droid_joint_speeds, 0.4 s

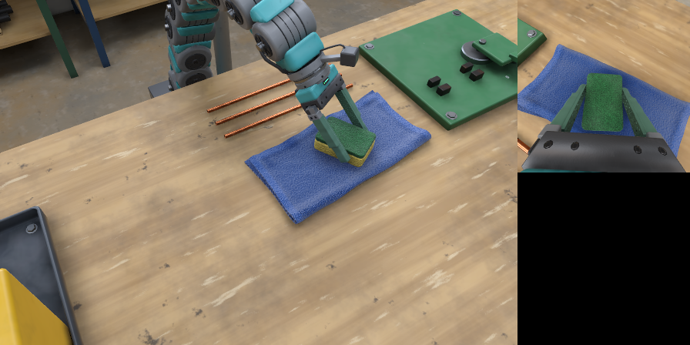R joints 7 4 -4 13 27 27 153, 631 104 933, 57 30 -77, 47 -88 0, 66. Torso joints 201. Camera 1016 -288 1514, -55 29 -78, 48 88 -2

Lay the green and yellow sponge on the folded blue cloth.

[0.00, 0.00, 0.00, 0.00, 0.00, 0.00, 0.00, 0.00, 0.000]
